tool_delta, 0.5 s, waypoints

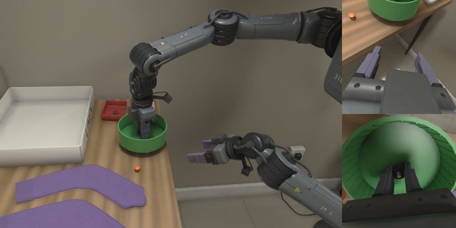R -68 609 778, -1 100 -1, 51 0 -86, 25. L 123 592 676, -65 57 51, 61 0 79, 75. Base. Camera 649, 3 56 83, 100 -5 0

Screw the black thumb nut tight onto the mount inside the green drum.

R506502521500501544475 L498502498500500500499 B500501500
